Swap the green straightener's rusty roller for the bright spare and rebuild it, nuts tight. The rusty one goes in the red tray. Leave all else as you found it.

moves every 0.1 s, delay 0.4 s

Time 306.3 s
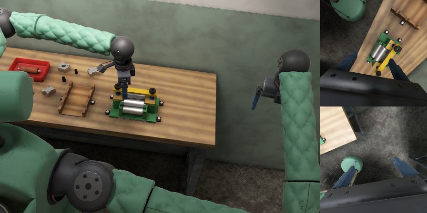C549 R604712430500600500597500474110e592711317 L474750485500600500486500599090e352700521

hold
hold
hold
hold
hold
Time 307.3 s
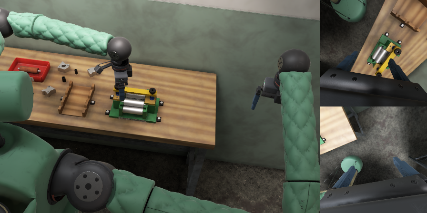C549 R604712430500600500597500474110e592711317 L472750484500600500486500599090e351700521

done
